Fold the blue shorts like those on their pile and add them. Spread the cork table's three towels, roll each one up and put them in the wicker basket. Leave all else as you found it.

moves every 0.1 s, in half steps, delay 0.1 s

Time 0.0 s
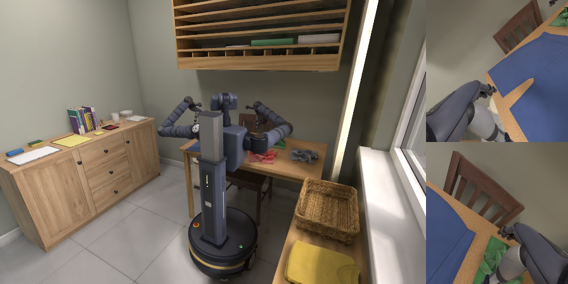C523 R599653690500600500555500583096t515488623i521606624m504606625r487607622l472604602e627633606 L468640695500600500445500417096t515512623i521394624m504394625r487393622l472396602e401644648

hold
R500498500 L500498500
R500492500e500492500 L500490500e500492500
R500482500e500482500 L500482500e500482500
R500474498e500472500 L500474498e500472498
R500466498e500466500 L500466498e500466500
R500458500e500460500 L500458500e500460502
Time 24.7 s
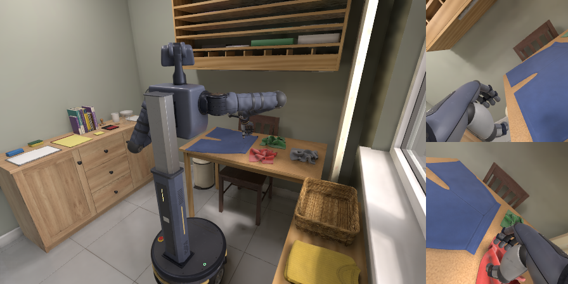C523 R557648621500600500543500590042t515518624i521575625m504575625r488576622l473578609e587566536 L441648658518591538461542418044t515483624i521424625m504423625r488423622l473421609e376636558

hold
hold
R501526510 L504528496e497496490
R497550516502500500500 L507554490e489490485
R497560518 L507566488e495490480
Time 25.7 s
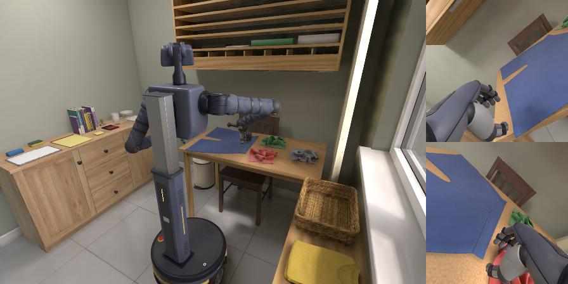C523 R556668627501600503544497590042t515518624i521575625m504575625r488576622l473578609e583578545 L443670654518591538461542418044t515483624i521424625m504423625r488423622l473421609e374634554

R497558518504500498500 L507564488
R497556516 L507560490
R499544510 L506544494
R500528504 L502528500
R500520502 L500522502
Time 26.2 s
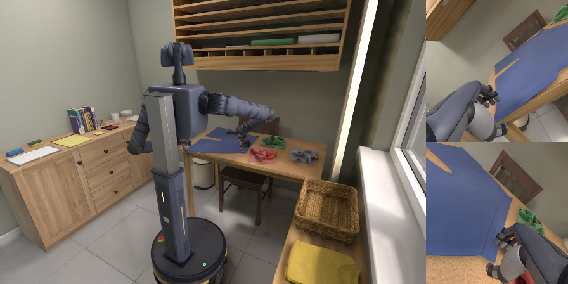C523 R556682632502600504544495590042t515518624i521575625m504575625r488576622l473578609e578589550 L445684651519591538460542419044t515483624i521424625m504423625r488423622l473421609e379636550

R500518502 L500520502
R500518502e494508506 L500520502
R500518500e494506506 L500518502
R502512500 L500512500
L500504500
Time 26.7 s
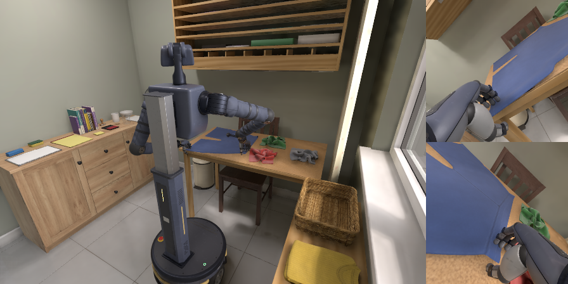C523 R556687632502600504544495590042t515518624i521575625m504575625r488576622l473578609e577592551 L445690652518591538460542419044t515483624i521424625m504423625r488423622l473421609e381637551

hold
hold
R500502500t500504500i500496500m500496500r500496500l500496500 Lt500496500i500504500m500504500r500504500l500504500
Rt500505500i500495500m500495500r500495500l500495500 Lt500495500m500505500r500505500l500505500
Ri500495500m500495500r500495500l500495500 Li500504500r500505500l500505500
R500504502t500504500i500494500m500495500r500495500l500495500 L500498502t500496500i500504500m500505500r500505500l500505500
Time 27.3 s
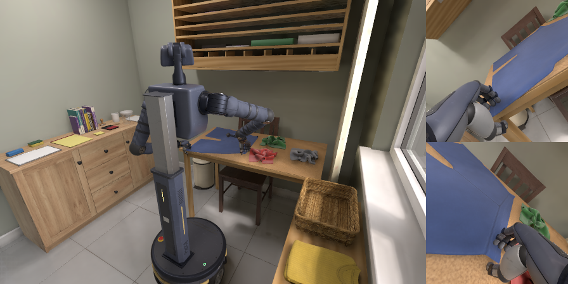C523 R556687632502600505544495590035t515521624i521572626m504571625r488572622l472574609e576592551 L445690652519591538460542419037t515479624i521427625m504427625r488427622l472425609e382637551

Rt500504500i500494500m500495500r500495500l500495500 Lt500496500i500504500m500505500r500505500l500505500
R502502500i500494500m500495500r500495500l500495500 L502498502i500504500m500505500r500505500l500505500
R502502500t500504500i500493499m500495500r500495500l500495500 L502498502t500496500i500504500m500505500r500505500l500505500
Rt500504500i500492499m500495500r500495500l500495500 Lt500496500i500504500m500505500r500505500l500505500
R500504500t500504500i500492499m500495500r500495500l500495500 L500498500t500496500i500504500m500506500r500505500l500505500
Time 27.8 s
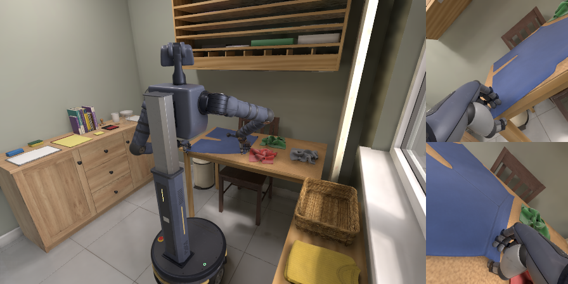C523 R556687633502600505544495590024t515526624i521567626m504564625r488564622l472566609e576592551 L445689652519591538460542419027t515474624i521433625m504432626r488434622l472432609e381637551

Rt500504500m500495500r500495500l500495500 L500498500t500496500i500504500m500506499r500505500l500505500
R500502500t500505500i500494500m500495500r500495500l500495500 L500498502t499496500i500504500m500507499r500505500l500505500
Rt499505500i500494500m500494500r500494500l500495500 L502498502t499496500i500504500m500507499r500505500l500505500
R500504500t499505500i500493500m500494500r500494500l500495500 L502498502t500496500i500505500r500505500l500505500
R500504500t499506500i500492499m500493499r500494500l500494500 Lt500495500i500505500m500506499r500506500l500506500
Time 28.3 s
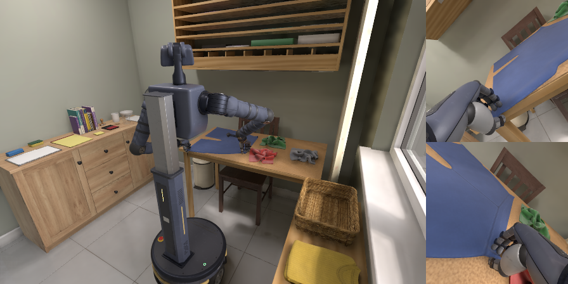C523 R556687633503600505544494590012t515531625i521559626m504558626r488556622l472558609e576592552 L446689653519591538460542419015t515468625i521439625m504439626r488442622l472440609e381637552

Rt500506500i500492499m500493499r500494500l500494500 L500498502t500495500i500505500m500506499r500506500l500506500
Rt500507499i500492499m500493499r500494500l501494500 L500498502t500494500i500505500m500506499r500506500l501506500
R502504500i500493498m500493499 Lt500494500i500505500m500507499r500506500l501506500
Rt500510497i499495498m500496498 Lt499494500i500506500
Rt502522492i498491496m501494496 Lt499493499i500506499m500505499
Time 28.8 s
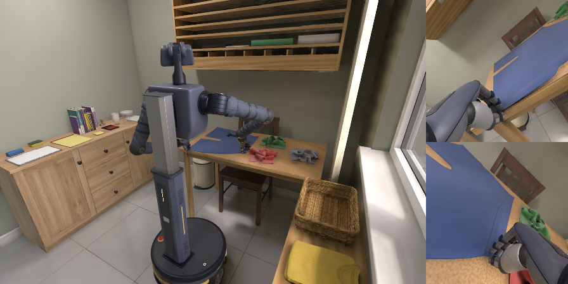C523 R556687634502600505543495590002t515534625i522550625m504552627r488547622l473550609e576592552 L446688653519591538460542419003t516462625i521446626m504443627r487451622l472450610e381637552

Rt503532487i498486494m501492495l500499500 Lt499492499i500507498m500502499
Rt504534484i498483492m501490495 Lt500490497m501505498
Ri499483492 Lt501479491i499513495m501508496
L500502502t503469485i498519492m501511495
R502498500 L502494502t503467483i497520491m501512494
R504492500 L502484502
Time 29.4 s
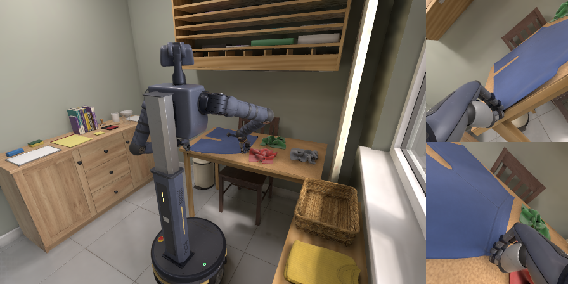C523 R556687633502600505543495590000t515537625i521550625m505552626r488547622l473549609e576592552 L446687653519591538460542419000t515459625i520447626m504445626r488453622l473451609e381637552

R504488502 L502478504
R502484504 L500476504
R502482504 L500476504
R502482502 L502476502
R502484502 L502476502
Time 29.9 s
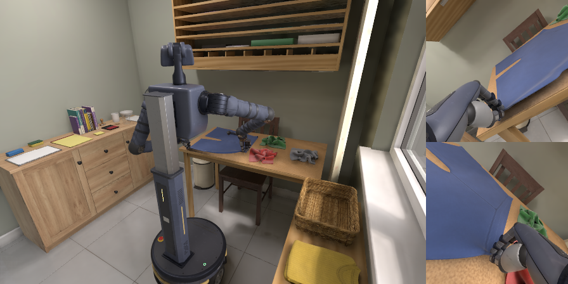C523 R557683634502600505544495590000t515538625i520550625m505552626r488547622l473549609e577590552 L446682654519591538460542419000t516458625i522447626m505445626r488453622l473451609e379637553

R502486502 L502478502
L500488502
R500496500
hold
hold
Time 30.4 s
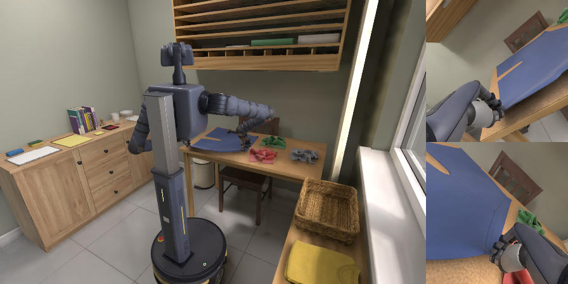C523 R557681634502600504544495590000t515538625i520550625m505552626r488547622l473549609e578588551 L446678654519591538460542419000t516458625i522447626m505445626r488453622l473451609e378636554

L500498500
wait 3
R502490506 L502474508498500500500e483498523
R506478510 L507446516e476500539
R509464516e504472508 L511430521498500502500
R507458516e504466510 L513424527496500502500
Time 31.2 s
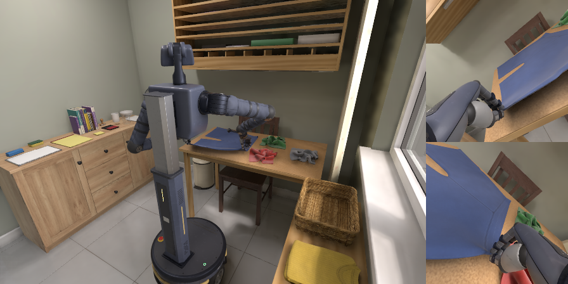C523 R558678636502600505544495590000t515538625i520550625m505552626r488547622l473549609e578587552 L447672656518591537460542418000t516458625i522447626m505445626r488453622l473451609e375636558

R509454520 L516422533
R511458521 L518424539496500502500
R513458525 L520426545
R513460529 L522430549496500502500
R516460531 L527434553
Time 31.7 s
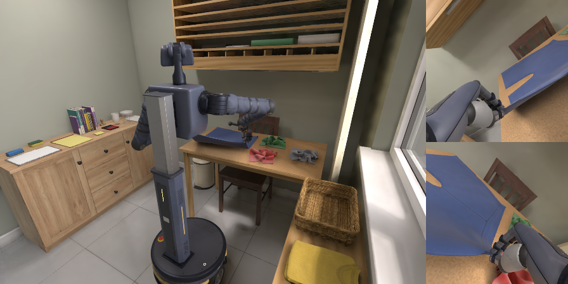C523 R560667641502600505544495590000t515538625i520550625m505552626r488547622l473549609e579578554 L452652666517592534459538417000t516458625i522447626m505445626r488453622l473451609e377640577

R518464533 L529436557498500502500
R518466537e491474522 L529442563496500502500
R520468539e489478525 L531446567
R520470541e487478525 L534450570496500500500
R522474543 L536454574496500502500
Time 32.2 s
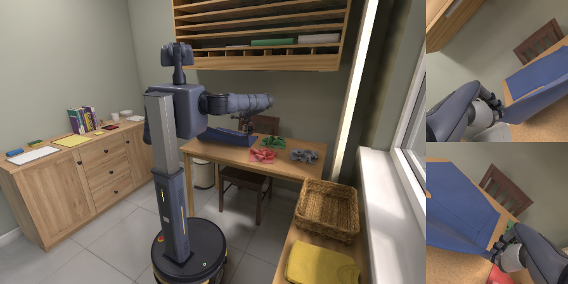C523 R565657651502600504544495590000t515538625i520550625m505552626r488547622l473549609e577572559 L460636682515594531459535416000t516458625i522447626m505446626r488453622l473451609e388640603

R522478545498500502500 L538460576494500502500
R522480547496500502500 L538466578494500502500
R524482549494500502500 L540470580494500502500
R524486549 L540476584494500504500
R524490549496500500500 L540482584494500504500
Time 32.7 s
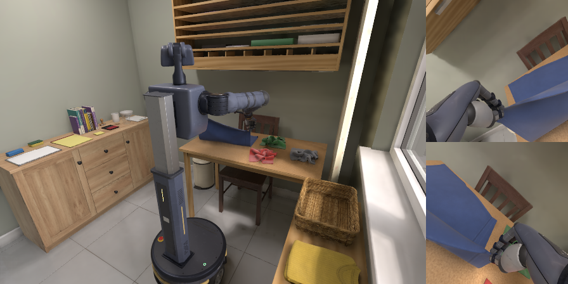C523 R571651663500600501544499590000t515538625i520550625m505552626r488547622l473549609e571570568 L470626703513596526458529414000t516458624i522447626m505446626r488453622l473451609e403632626

R525492551496500500500 L542488584494500502500
R527496553496500502500 L542494586494500502500
R524500549 L538498580494500502500
R515500527498500500500 L524500549
L509500516
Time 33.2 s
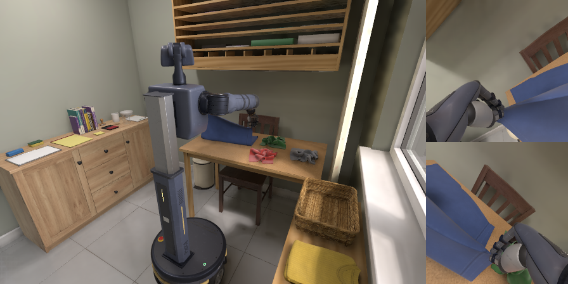C523 R577650677498600498543503590000t515538625i520550625m505552626r488547622l473549609e559577580 L481623726509598519457521412000t516458624i522447626m505446626r488453622l473451609e419618642

R502496498 L500500498502498500500
hold
hold
hold
hold
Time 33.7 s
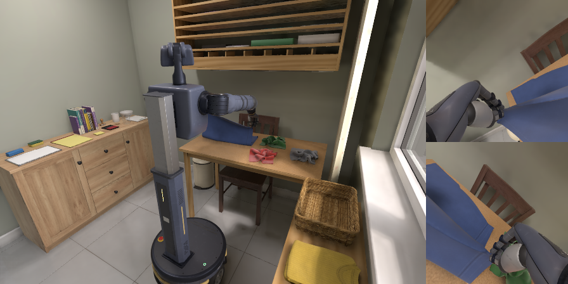C523 R578650678499600497543503590000t515538625i520550625m505552626r488547622l473549609e557578581 L482623727509598519457521412000t516458624i522447626m505446626r488453622l473451609e421616642

L500500500
L500500500
hold
R500500500
hold
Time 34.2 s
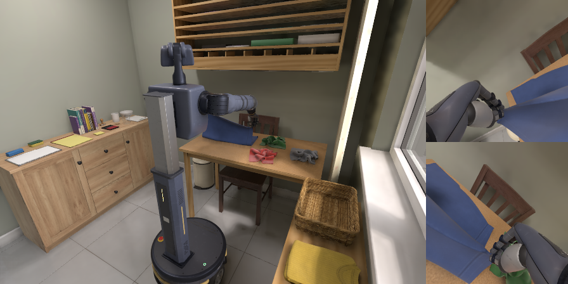C523 R578650678499600497543503590000t515538625i520550625m505552626r488547622l473549609e557578581 L482623728509598519457521412000t516458624i522447626m505446626r488453622l473451609e421616642

hold
hold
hold
hold
hold
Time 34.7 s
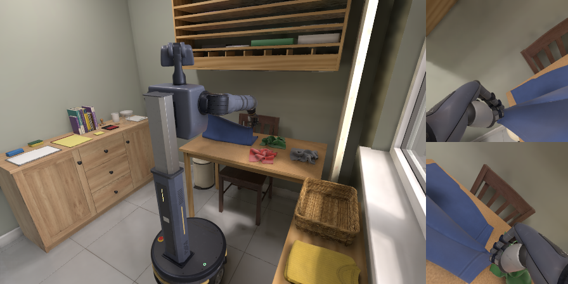C523 R578650678499600497543503590000t515538625i520550625m505552626r488547622l473549609e557578581 L482623728509598519457521412000t516458624i522447626m505446626r488453622l473451609e421616642

hold
hold
hold
hold
hold
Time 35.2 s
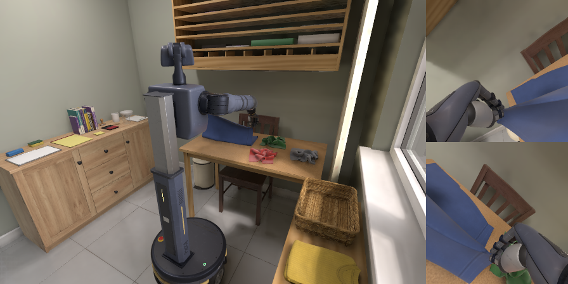C523 R578650678499600497543503590000t515538625i520550625m505552626r488547622l473549609e557578581 L482623728509598519457521412000t516458624i522447626m505446626r488453622l473451609e421616642

hold
hold
hold
hold
R500500498 L498498498 B501500500
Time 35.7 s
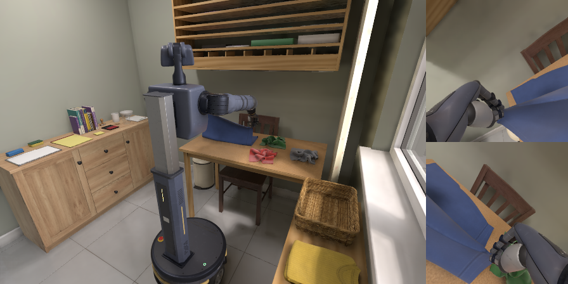C523 R578650678499600497543503590000t515538625i520550625m505552626r488547622l473549609e557578581 L482623728509598519457521412000t516458624i522447626m505446626r488453622l473451609e421616642

R498500496 L498498496
R498498494 L496500496 B503500500
R496498494 L496500494 B504500500
R496500494 L496498492 B504500500
R496502490 L494500490 B505500500
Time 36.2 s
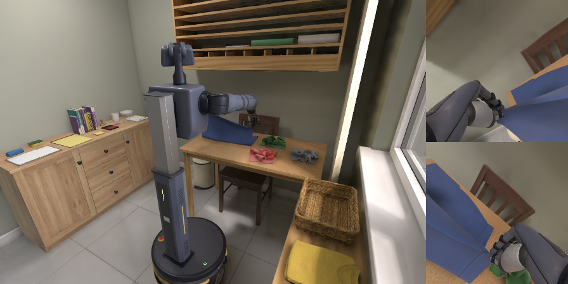C523 R578650678499600497543503590000t515538625i520550625m505552626r488547622l473549609e559577581 L482623728509598519457521412000t516458624i522447626m505446626r488453622l473451609e421617643

R493498488e513486489 L491498488 B506500500
R491498486e514482493 L491500488 B507500500
R491500486 L491500488 B508500500
R491500484 L489500487 B509500500
R489500485 L489500485 B509500499
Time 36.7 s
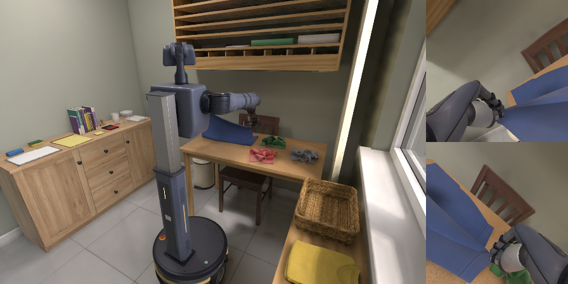C523 R578650678499600497544503590000t515538625i520550625m505552626r488547622l473549609e564574581 L482623728509598519458521412000t516458624i522447626m505446626r488453622l473451609e420619644

R489500483 L489500483 B510500499
R489498481 L489498481 B511500500
R489498479 L487498479 B512500500
R487500479 L487500479 B512500500
R485500479 L487500479 B513500500
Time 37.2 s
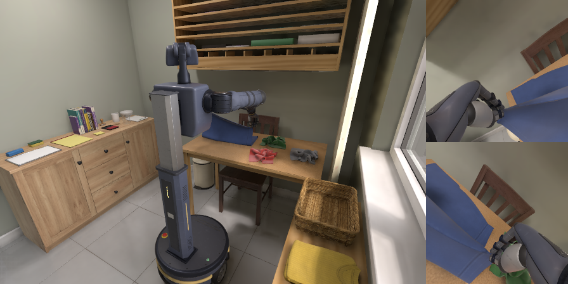C523 R578650678499600498544503590000t515538625i520550625m505552626r488547622l473549609e572571582 L482623728509598519457521412000t516458624i522447626m505446626r488453622l473451609e420622647

R485500477 L485498479 B513500500
R485500475 L483498477 B514500500
R485500475e511484489 L483500475 B515500500
R483498475 L485500475 B515500500
R483500475 L483500475 B515500499
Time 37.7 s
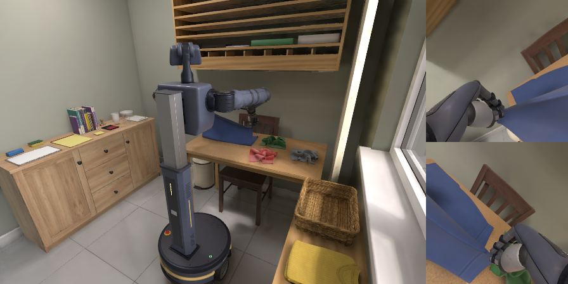C523 R578650678499600497544503590000t515538625i520550625m505552626r488547622l473549609e580568584 L482623728509598519457521412000t516458624i522447626m505446626r488453622l473451609e420625650

R485500471 L483498473 B516500499
R483498471 L483498471 B516500500
R483500473 L483500473 B516500500
R481500473 L481500473 B517500500
R481500471e509488486 L481500471 B517500500
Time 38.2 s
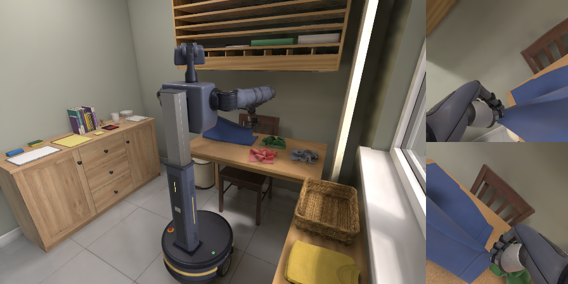C523 R578650677499600497544503590000t515538625i520550625m505552626r488547622l473549609e588565587 L482623727509598519457521412000t516458624i522447626m505446626r488453622l473451609e419628653

R481500471 L481500471 B517500500
R483500471 L481500471 B517500499
R483498471 L481498471 B518500499
R480500469 L481498471 B518500500
R481500471 L481500471 B517500500
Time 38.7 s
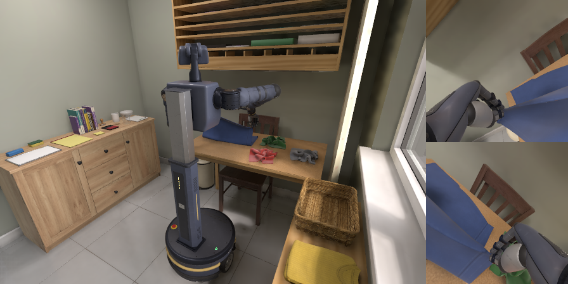C523 R578650677499600497544503590000t515538625i520550625m505552626r488547622l473549609e596563590 L482623727509598519457521412000t516458624i522447626m505446626r488453622l473451609e419631657

R481500471 L483500471 B517500500
R481498471e505494490 L481500471 B517500500
R481500471e505492490 L481500471 B517500500
R483500471 L483500473 B517500500
R483500471 L483498473 B517500500
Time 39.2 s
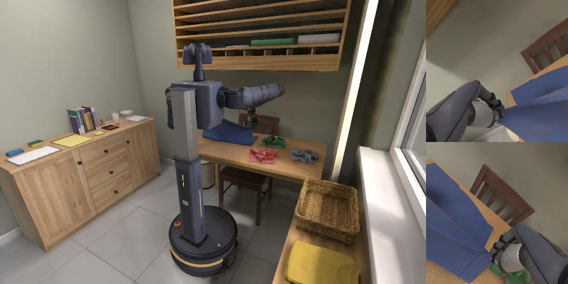C523 R578650677499600498544503590000t515538625i520550625m505552626r488547622l473549609e603563594 L482623727509598519457521412000t516458624i522447626m505446626r488453622l473451609e419633660

R483502473 L483500473 B516500500
R483500473 L483498473 B516500499
R483500471 L483500473 B515500499
R485500475 L483500475 B515500500
R485500477 L483500475 B514500500
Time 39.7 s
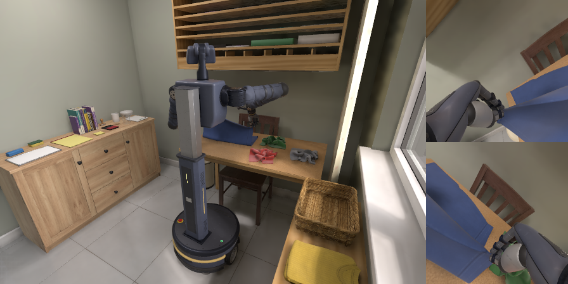C523 R579650677499600497544503590000t515538625i520550625m505552626r488547622l473549609e610563597 L483623728509598519457521412000t516458624i522447626m505446626r488453622l473451609e419635662

R485498477e504496492 L483498477 B514500500
R485500477e502496494 L485498477e481500485 B514500500
R485500479e502498496 L487500479 B513500500
R487500479 L487500481 B512500500
R487500479 L487500479 B512500500
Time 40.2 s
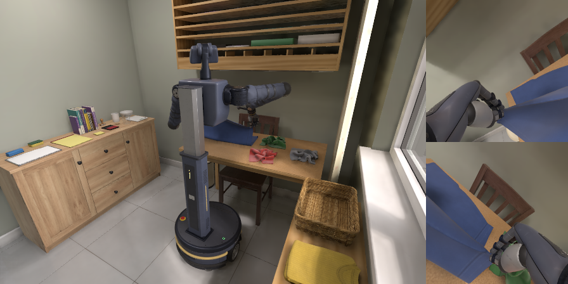C523 R579650677499600497544503590000t515538625i520550625m505552626r488547622l473549609e615563602 L483623728509598519457521412000t516458624i522447626m505446626r488453622l473451609e419635664

R487498481 L487498481 B511500500
R489500483 L489500485 B510500500
R489500485 L489500485 B509500500
R491498484 L489500485 B509500500
R491498486 L491498486 B508500500
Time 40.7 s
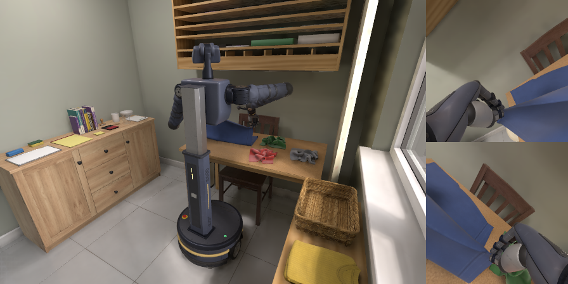C523 R579650677499600497544503590000t515538625i520550625m505552626r488547622l473549609e619564605 L483623728509598519457521412000t516458624i522447626m505446626r488453622l473451609e419636665

R493500488 L491498488 B507500500
R494500490 L493500488 B506500500
R494500490 L494500490 B505500500
R494500492 L494500492 B504500500
R496500494 L496498494 B504500500
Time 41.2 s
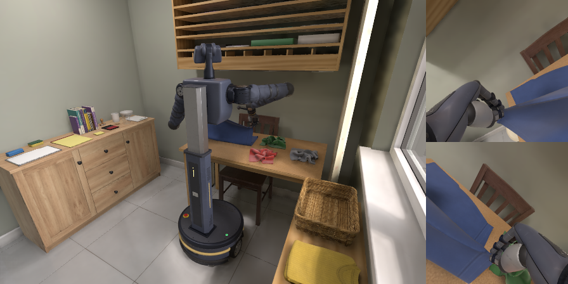C523 R579650677499600497544503590000t515538625i520550625m505552626r488547622l473549609e622565607 L483623728509598519457521412000t516458624i522447626m505446626r488453622l473451609e419636665

R498498494 L498498496
L498500498 B502500500
hold
hold
hold
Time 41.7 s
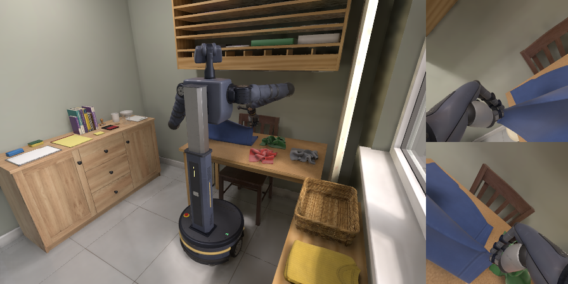C523 R579650677499600497544503590000t515538625i520550625m505552626r488547622l473549609e623565607 L483623728509598519457521412000t516458624i522447626m505446626r488453622l473451609e419636665

hold
hold
hold
hold
hold
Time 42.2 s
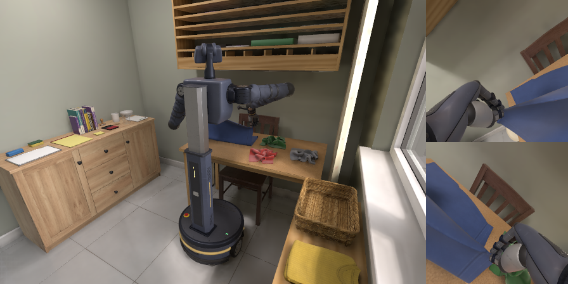C523 R579650677499600497544503590000t515538625i520550625m505552626r488547622l473549609e623565607 L483623728509598519457521412000t516458624i522447626m505446626r488453622l473451609e419636665

hold
hold
hold
hold
hold
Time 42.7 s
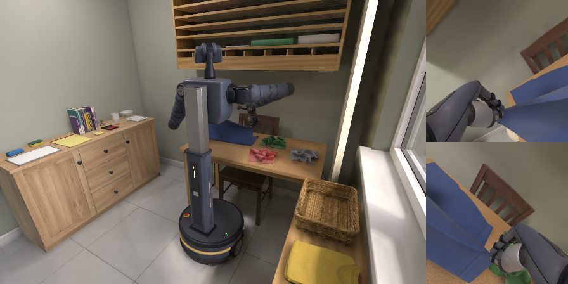C523 R579650677499600497544503590000t515538625i520550625m505552626r488547622l473549609e623565607 L483623728509598519457521412000t516458624i522447626m505446626r488453622l473451609e419636665

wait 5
R509502522498500500500 L512502535498500502500
R520506543496500502500 L524508571494500502500
R525510555494500502500 L535516588490500504500
R527514553492500502500e486496531 L540522588490500504500
R524516549492500504500e484496533 L540526582490500504500
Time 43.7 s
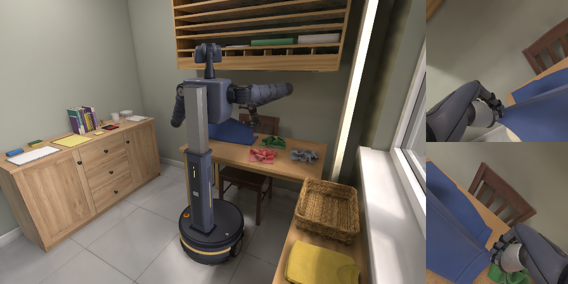C523 R582651685498600495544506590000t515538625i520550625m505552626r488547622l473549609e621565611 L487625740507599515457516411000t516458624i522447626m505446626r488453622l473451609e424634675

R524518545494500504500e485502529 L538532578490500504500
R522522543494500504500e484508531 L538538576490500504500
R522526543492500504500 L538544574490500504500
R520528543492500502500 L536548572490500504500
R520530541492500502500 L533552568492500504500
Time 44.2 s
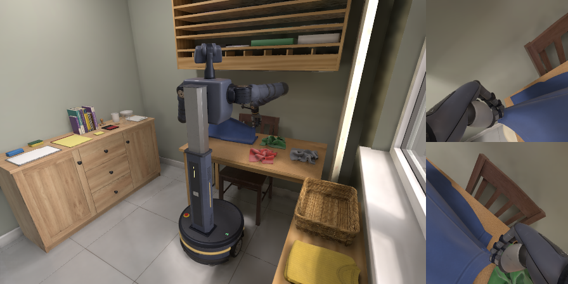C523 R588657697493599487543515589000t515538625i520550625m505552626r488547622l473549609e616566620 L497635761502600504456505410000t516457624i522447626m505446626r488453622l473451609e437629689

R520532537492500504500 L529558563492500504500
R518536533492500504500 L529562559490500504500
R516538531492500502500 L527566555490500506500
R513540529492500502500 L524570549490500506500
R513542525492500504500 L522572543490500504500
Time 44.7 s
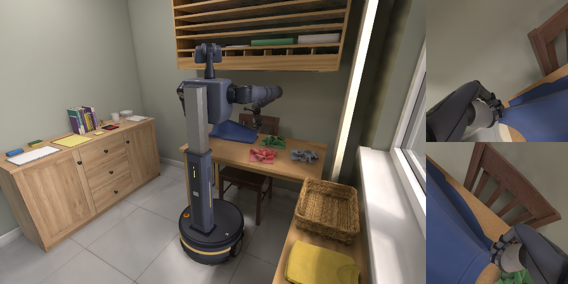C523 R593666707490597479543524587000t515538625i520551625m505552626r488547622l473549609e610573629 L505651777497600494456493410000t516457624i522447626m505446626r488453622l473451609e450624697

R513542521492500504500e467538530 L520574539492500504500
R511544519494500502500e465538526 L518578535492498504500
R509542516494500502500e467540520 L513574527492500504500
R504528508e479526513 L507546514496500504500
L502516504
